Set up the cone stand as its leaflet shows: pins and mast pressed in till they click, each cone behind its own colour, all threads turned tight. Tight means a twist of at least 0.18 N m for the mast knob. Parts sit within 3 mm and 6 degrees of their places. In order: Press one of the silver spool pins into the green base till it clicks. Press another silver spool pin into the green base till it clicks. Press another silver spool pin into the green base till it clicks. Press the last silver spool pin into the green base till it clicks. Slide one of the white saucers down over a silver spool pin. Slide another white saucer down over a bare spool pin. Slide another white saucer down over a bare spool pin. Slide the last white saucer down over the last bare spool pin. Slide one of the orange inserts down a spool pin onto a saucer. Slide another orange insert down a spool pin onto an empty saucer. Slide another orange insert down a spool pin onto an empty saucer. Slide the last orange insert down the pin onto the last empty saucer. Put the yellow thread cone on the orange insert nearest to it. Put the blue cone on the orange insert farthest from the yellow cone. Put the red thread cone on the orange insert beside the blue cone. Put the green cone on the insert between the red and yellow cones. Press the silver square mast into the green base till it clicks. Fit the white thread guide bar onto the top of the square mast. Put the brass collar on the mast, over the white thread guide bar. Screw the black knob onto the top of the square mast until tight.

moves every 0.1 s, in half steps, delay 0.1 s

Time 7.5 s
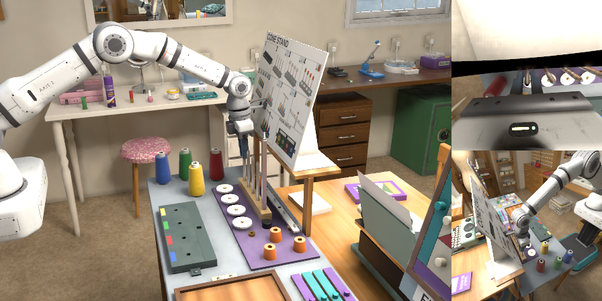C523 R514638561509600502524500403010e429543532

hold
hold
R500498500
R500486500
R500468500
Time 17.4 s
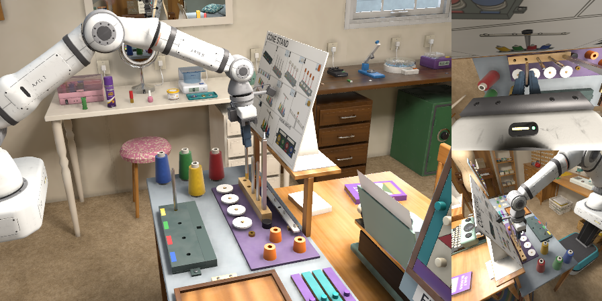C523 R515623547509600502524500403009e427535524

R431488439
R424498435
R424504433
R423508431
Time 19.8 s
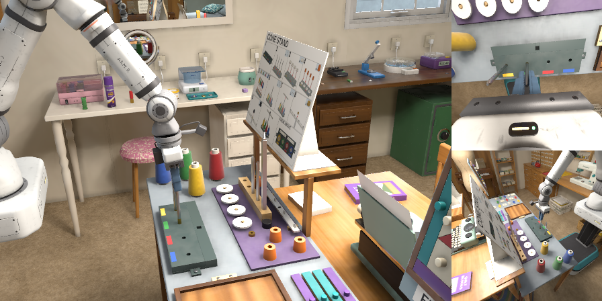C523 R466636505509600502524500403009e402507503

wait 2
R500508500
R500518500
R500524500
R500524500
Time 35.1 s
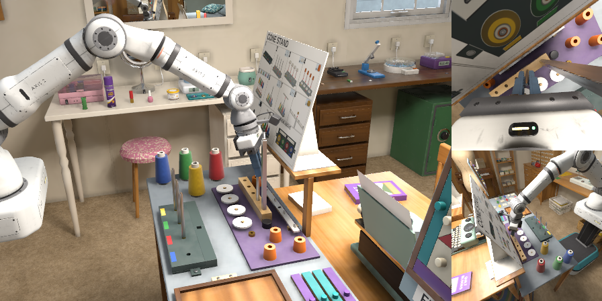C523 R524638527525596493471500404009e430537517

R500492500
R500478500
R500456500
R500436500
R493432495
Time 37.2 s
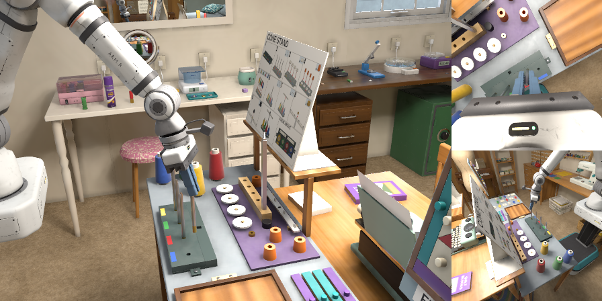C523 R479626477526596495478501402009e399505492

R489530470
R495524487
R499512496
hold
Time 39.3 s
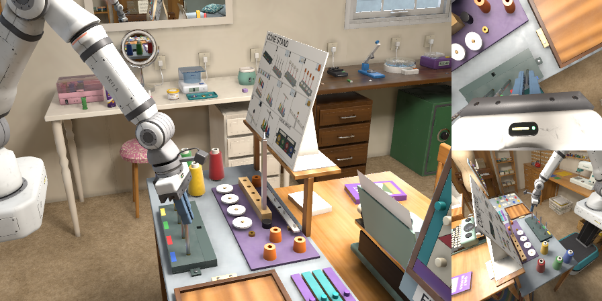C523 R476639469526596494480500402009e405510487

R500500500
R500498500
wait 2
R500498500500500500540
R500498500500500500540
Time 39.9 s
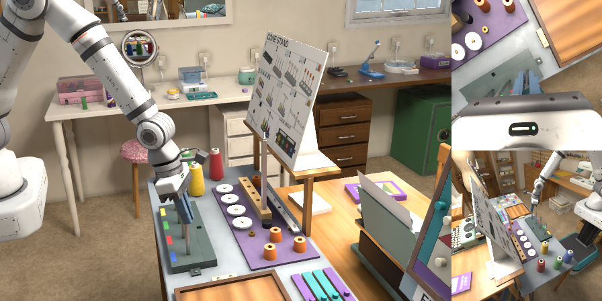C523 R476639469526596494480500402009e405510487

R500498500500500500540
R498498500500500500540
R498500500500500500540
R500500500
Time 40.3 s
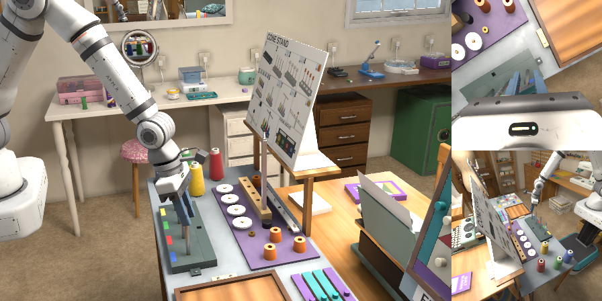C523 R476639469526596494480500402032e405510487

hold
hold
hold
hold
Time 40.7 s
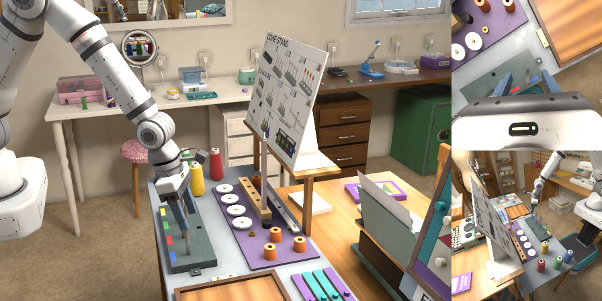C523 R476639469526596494480500402063e405510487

R500490500
R500472500
R500456500
R498446500
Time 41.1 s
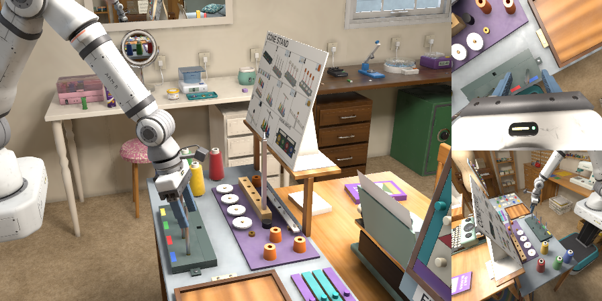C523 R476636469526596494480500402063e403509487

R505450503503504503500
R518462506506510509500
R538486512509516514500
R556510522510520518500
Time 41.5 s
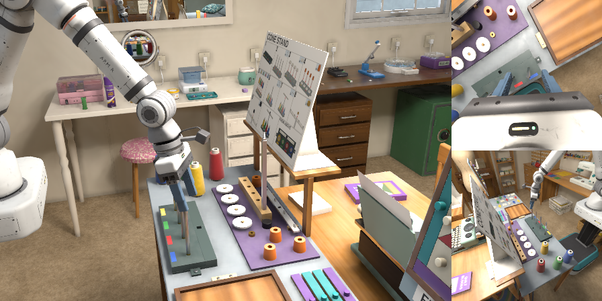C523 R478626470522598496475502403063e401507489

R568530528513524522500
R571540531515526523500
R566544537515526523500
R559546544515528523500
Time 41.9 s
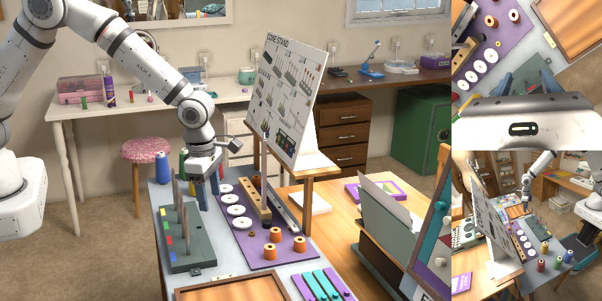C523 R491631475507600503460505409063e414518488

R551548554515528523500
R543548562515526521500
R532546569515526521500
R524544572515528523500
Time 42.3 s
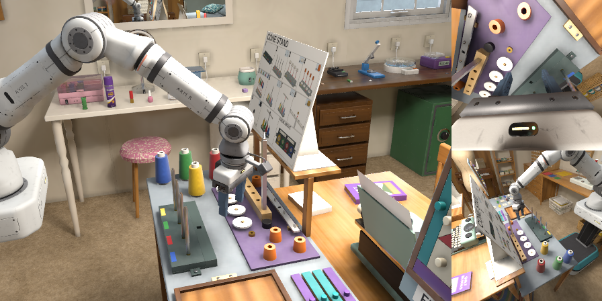C523 R504642488490598516439506421063e432540491

R520548569515528523500
R517554566515526523500
R511554551515522519500
R507548529511518514500
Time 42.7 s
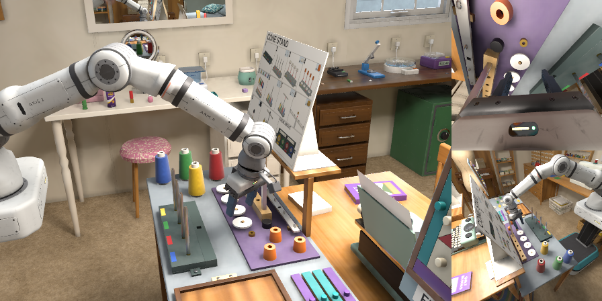C523 R508652501478593528425502434063e439553493

R503532512506510507500
R501514504502504502500
hold
hold
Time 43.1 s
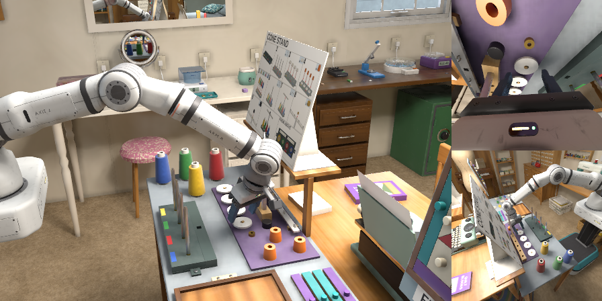C523 R509659505475590535419500441063e442563493

R500498498500500500500
hold
hold
R500518500
R500532500
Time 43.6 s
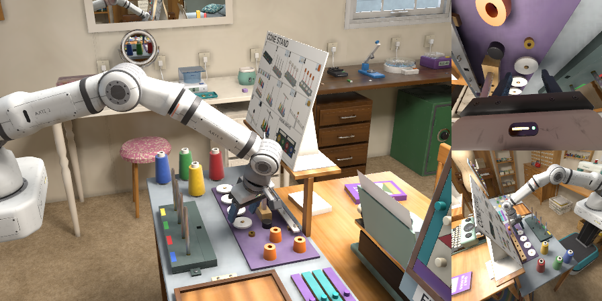C523 R509659505475590535419500441063e442562493

R500526500
hold
hold
hold
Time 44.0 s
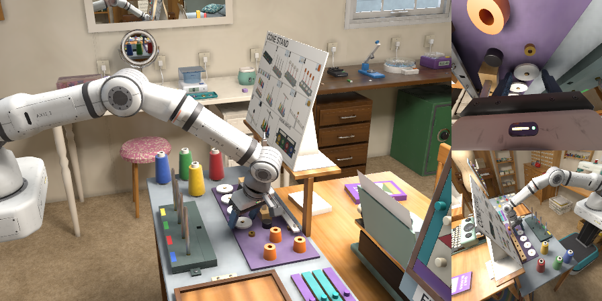C523 R509663505475590535419500441063e443566493

hold
R500500500500500500483
hold
hold
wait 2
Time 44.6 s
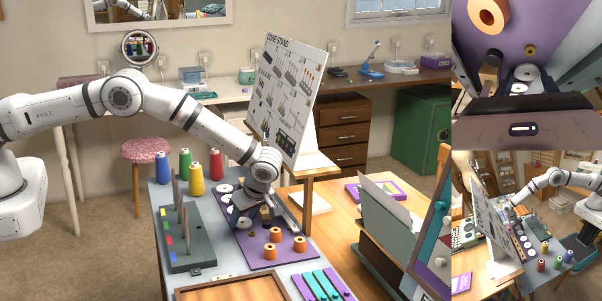C523 R509664505475590535419500441053e443566493

hold
R498494500
R498486500
R500474500
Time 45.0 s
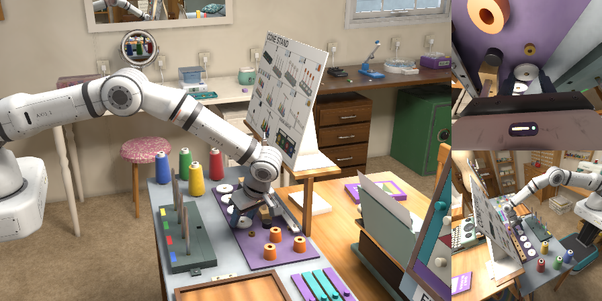C523 R509663505475590535419500441049e443565493

R500458500
R496446493500492500500
R491440479500476500500
R488444464500466502500
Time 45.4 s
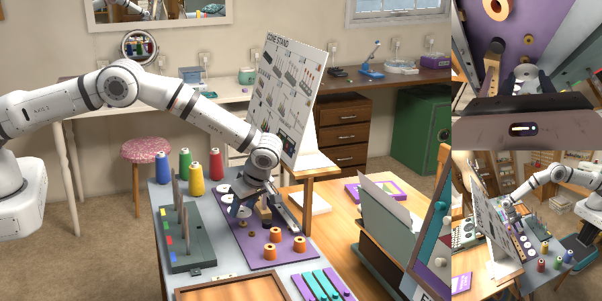C523 R508653504473590534422501437049e442560493

R485448450500464502500
R481456441500462500500
R478460437500462500500
R474462438500462500500
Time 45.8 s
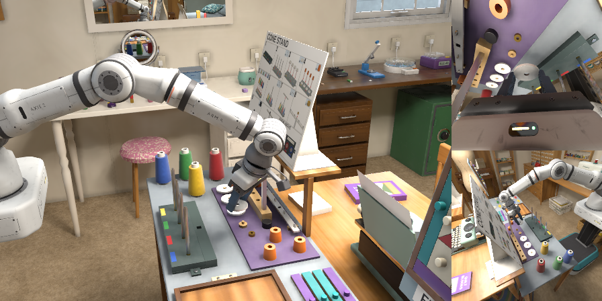C523 R504643493465590526442501418049e440556490

R468462439498462500500
R463462445498462500500
R459460452500462500500
R452462457500462502500
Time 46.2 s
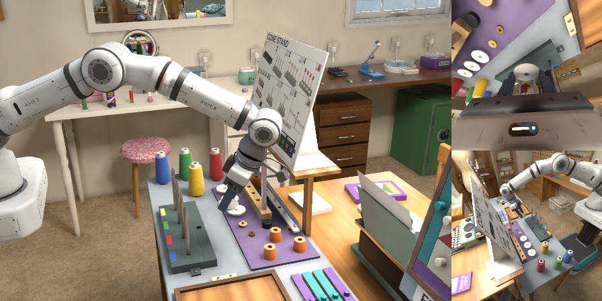C523 R497635481459590514468501405049e437549487

R444462461498462502500
R442462468498462500500
R439464475500462500500
R439472477500464500500
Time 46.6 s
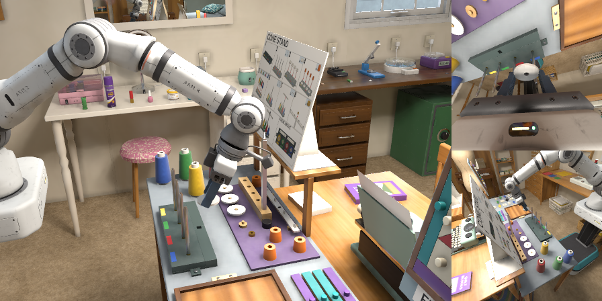C523 R485627473457590502496500400049e430536487

R442482478500466500500
R453496484500472500500
R471512490500478500500
R487518495498486502500
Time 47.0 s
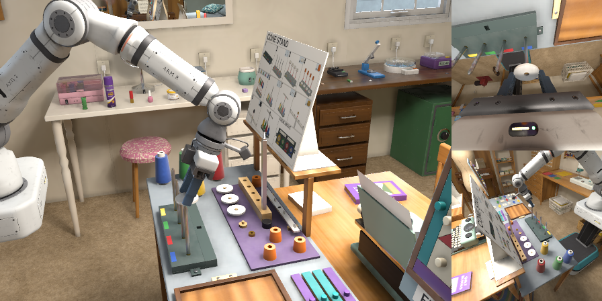C523 R473624469458590492520500402049e421525488

hold
R500502500500500500500
hold
hold
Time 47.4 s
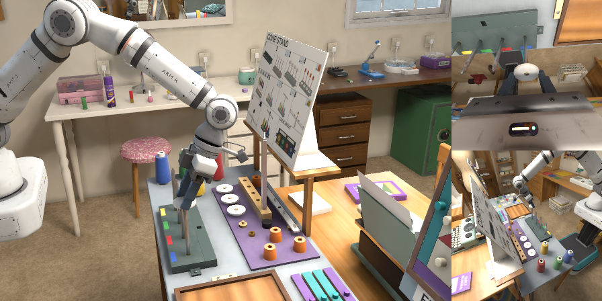C523 R473626469457590490524500403049e421524489

R500510500
R500522500
R500532500
R500538500
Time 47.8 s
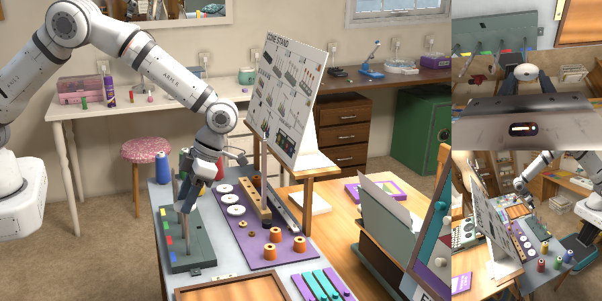C523 R473631469457590490523500403049e422526489

R500556500
R500578500
R500590500
R500590500
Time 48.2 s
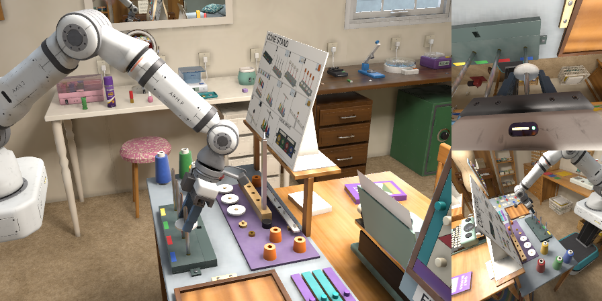C523 R473644469457590490523500403049e426532488

R498578500500500498500
R498564500
R500544500
R500526500
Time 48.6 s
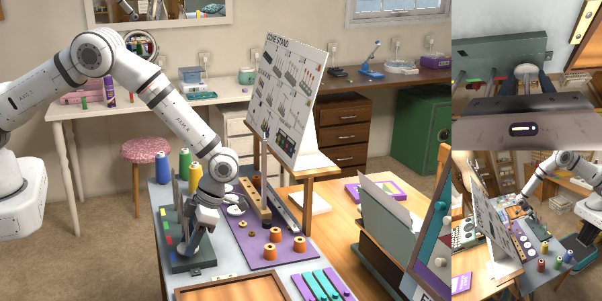C523 R473659469458590490523500403049e433541487

R500512500
hold
hold
R500500500500500500514
hold
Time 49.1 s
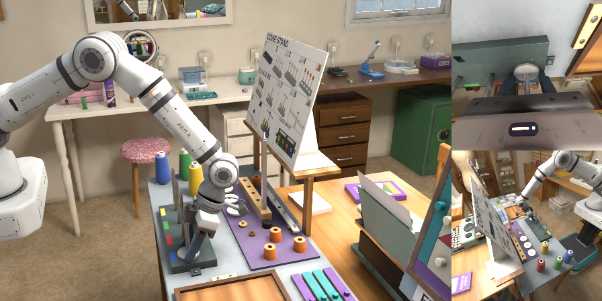C523 R473662469458590490523500403049e434543487

hold
hold
hold
hold
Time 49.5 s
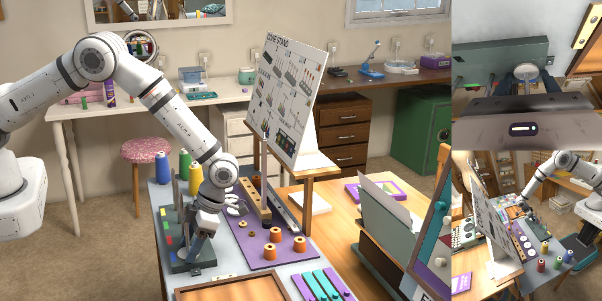C523 R473662469458590490523500403063e434543487

hold
R500492500
R500482500500498500500
R506464501500488500500
R515452503500478500500
R526462508500474500500
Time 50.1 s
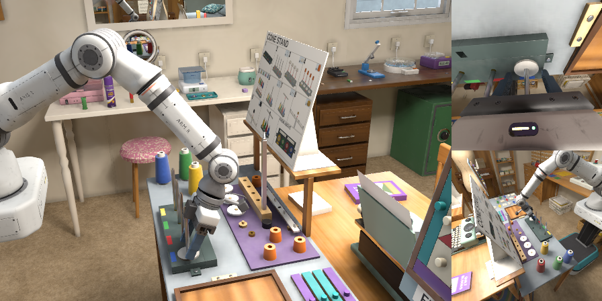C523 R473658469458590488527500404063e433541487

R538480516500474500500
R546494531500470500500
R545498547500466500500
R540500559500466500500
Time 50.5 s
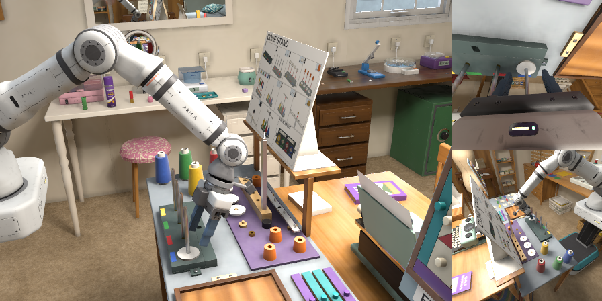C523 R482652474462590479549500413063e434542495

R536500562500466500500
R533500564500464500500
R531500567500464500500
R531500567500464500500
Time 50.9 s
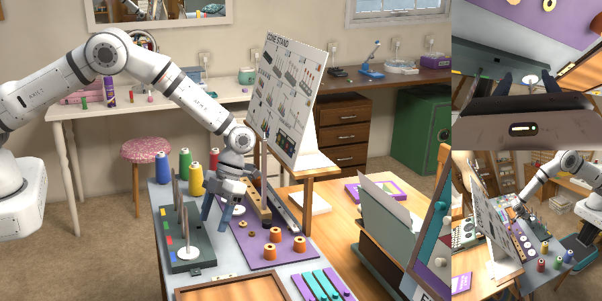C523 R489652486468590471568500427063e435544503

R531500565500464500500
R529500565500466498500
R529500567500466498500
R529504567500464500500
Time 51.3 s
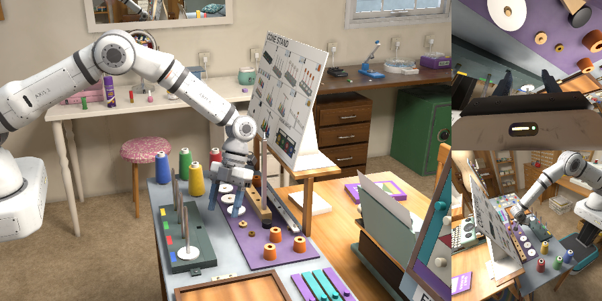C523 R496652500477590463585500447063e435546513

R531508565500464500500
R528514561502466500500
R525520556502468500500
R517526539500476500500
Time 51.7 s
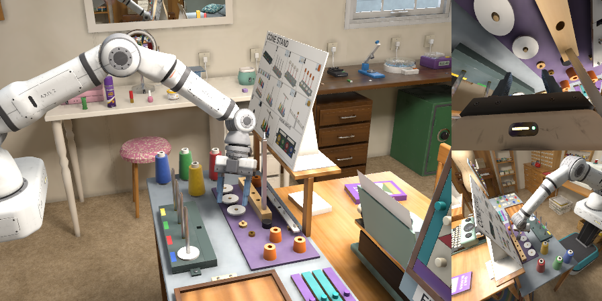C523 R503654514487590458596500471063e436550522

R509526521500484500500
R504516507500490500500
hold
hold
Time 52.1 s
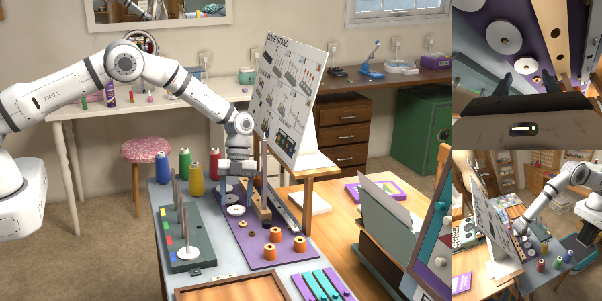C523 R506659520493590457599501485063e436554526

hold
hold
hold
R500516500
R498532500
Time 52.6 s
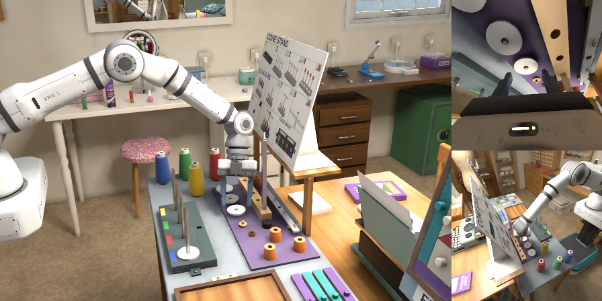C523 R506659520493590457599500485063e436554526

R498526500
hold
R500498500
hold
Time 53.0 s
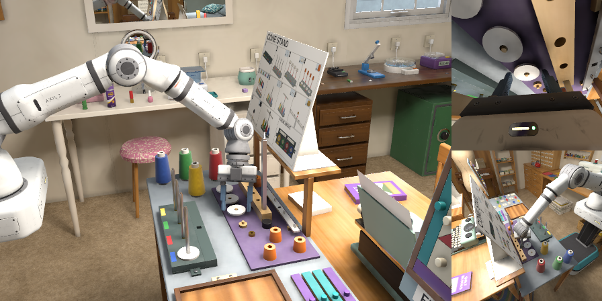C523 R506664520493590457599500485063e437556527

R500500500500500500483
hold
hold
hold
hold
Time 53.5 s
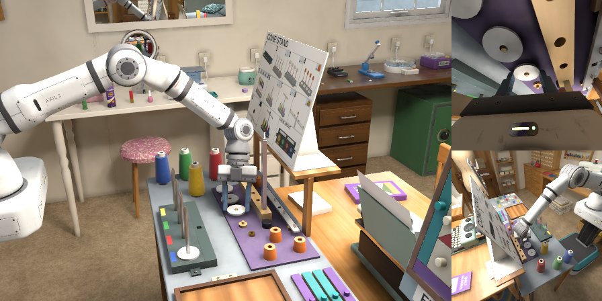C523 R506664520493590457599500485050e437556527

hold
R500498500
R500490500
R500480500
R500466500
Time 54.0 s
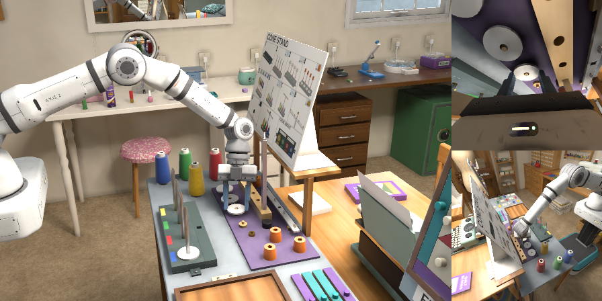C523 R506662520493590457599500485049e437556527

R497452497500504500500
R491444488500514500500
R484444475500526500500
R477448462500532500500
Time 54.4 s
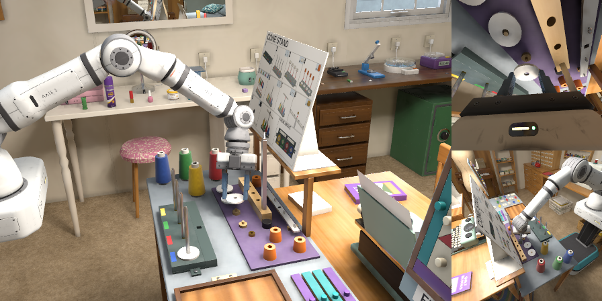C523 R504651517489590458597500475049e435548524

R471450453500536500500
R468454448500536500500
R467458446500536502500
R467460446500536502500
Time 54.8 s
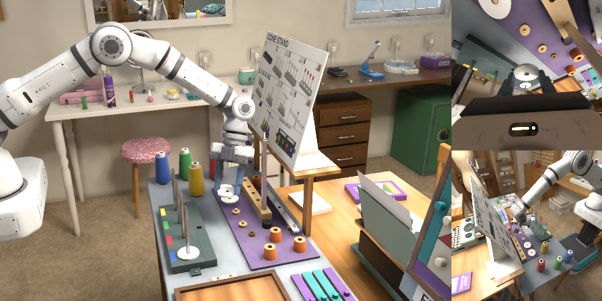C523 R498642508480590462589500454049e432542518

R466460446500536502500
R464460447500536500500
R466462446498536500500
R464462447498536502500
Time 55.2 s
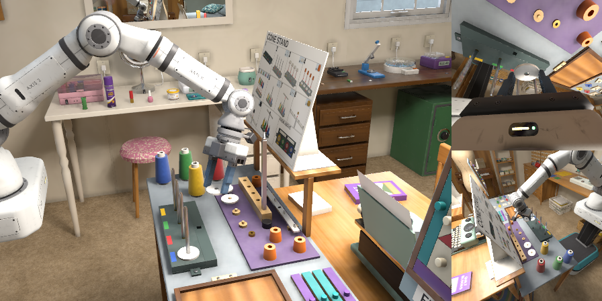C523 R489632495469590470570500429049e428533508

R462460449500536502500
R455460453500536500500
R452462459500534500500
R452470478500530500500
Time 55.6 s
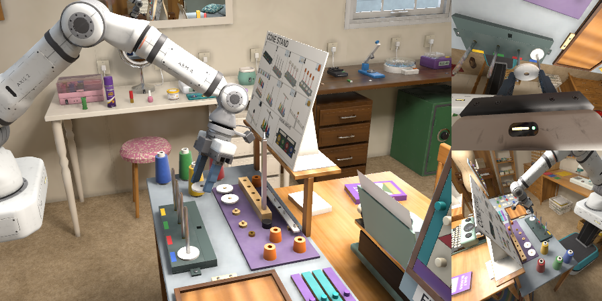C523 R481625486463590478551500414049e424527502

R452478494500528502500
R453494508500526502500
R460510515500524500500
R474522512500520500500
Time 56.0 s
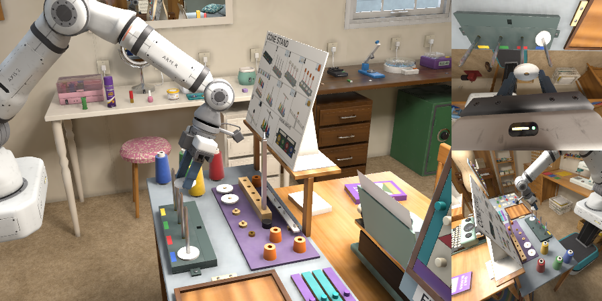C523 R471622485459590486533501405049e418520498

R487528507500516500500
R497520503
hold
R500500500500500500500
